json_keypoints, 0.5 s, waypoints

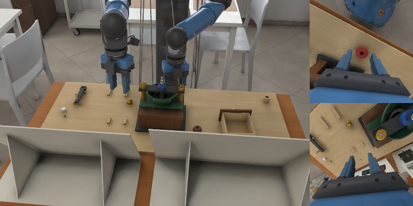R 557 -142 173, 0 1 -100, 37 93 1, 40. L 381 36 49, 0 0 -100, -26 97 0, 55. Base. Camera 1393 53 787, -78 -7 -63, -9 100 0
{"right": {"points": [557.2, -143.0, 293.1, 546.2, -170.0, 172.9, 568.1, -114.2, 173.3]}, "left": {"points": [381.8, 36.0, 169.3, 371.4, 72.7, 49.5, 391.1, -0.1, 49.2]}, "base": [0.0, 0.0, 0.000]}

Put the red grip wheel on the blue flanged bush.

{"right": {"points": [452.1, -281.7, 233.9, 448.6, -309.8, 113.8, 455.9, -253.3, 114.0]}, "left": {"points": [381.0, 37.4, 169.7, 370.9, 73.7, 49.7, 390.6, 0.8, 49.7]}, "base": [-0.1, 0.2, 0.000]}
